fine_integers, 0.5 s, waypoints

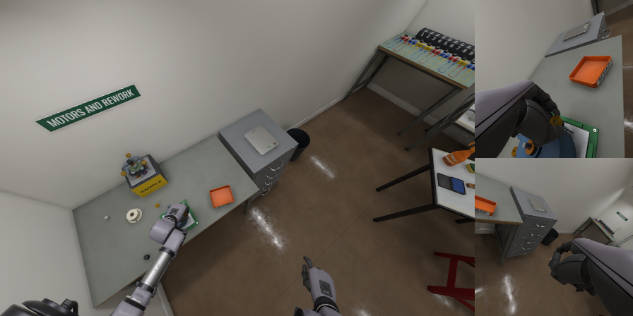R 231 -251 247, 0 0 -100, 100 0 0, 0, tips 32 78 94, 26 110 121, 5 41 64, -11 37 59, -27 36 54. L 308 335 105, 0 -1 -100, -98 -21 0, 17, tips 15 -31 124, 22 -62 126, 5 -63 125, -12 -43 56, -28 -40 51. Base. Camera 223 20 1019, 47 15 -87, 31 -95 0
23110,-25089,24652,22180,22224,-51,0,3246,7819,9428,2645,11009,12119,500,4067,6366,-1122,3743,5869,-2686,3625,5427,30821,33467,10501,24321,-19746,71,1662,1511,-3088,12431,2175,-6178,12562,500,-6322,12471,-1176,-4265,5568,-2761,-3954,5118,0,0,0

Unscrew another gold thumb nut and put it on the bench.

23107,-25027,24637,22184,22233,-36,0,3241,7814,9425,2652,11000,12085,500,4013,6408,-1109,3790,5840,-2659,3633,5419,31032,33649,10497,30993,-5051,7,192,1749,-4857,11845,2078,-5119,12241,500,-5597,12167,-1163,-4256,5568,-2747,-3992,5083,-2,5,-1
